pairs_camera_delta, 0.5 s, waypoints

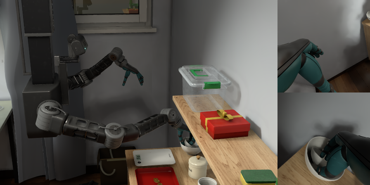R 272 281 2077, 7 93 35, 96 -17 24, 25, tips 14 25 124, 21 65 125, 4 65 125, -13 65 121. L -40 -57 2374, 0 94 33, -99 4 -11, 96, tips 15 12 123, 21 -106 124, 4 -106 125, -13 -107 122. Base. Camera 1027, 0 -94 -33

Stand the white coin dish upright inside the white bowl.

R: position x=-9 y=-29 z=-13 rotation rx=+0.2 ry=+0.8 rz=-1.1 grip=-2 thumb thumb_x=+1 thumb_y=+1 thumb_z=+1 index index_x=+0 index_y=+1 index_z=+0 middle middle_x=+0 middle_y=-1 middle_z=+0 ring ring_x=+0 ring_y=+0 ring_z=+0 | L: position x=+0 y=+0 z=+0
